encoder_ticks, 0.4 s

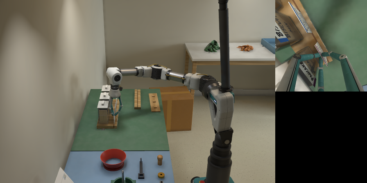R joints 100 44 -82 65 -94 95 88, 704 -291 77, 7 1 -100, -39 92 -2, 0, tips 0 -6 198, 6 3 199, -5 1 199. Torso joints 237. Base. Camera 808 1618 1156, -13 -89 -43, -99 14 0
3190,2545,1113,2782,978,3130,3046,0,0,-6,198,6,3,199,-5,1,199,237,0,0,2048

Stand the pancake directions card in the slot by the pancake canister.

3189,2545,1113,2783,978,3128,3047,4,0,-9,198,9,5,200,-7,3,199,237,0,0,2048
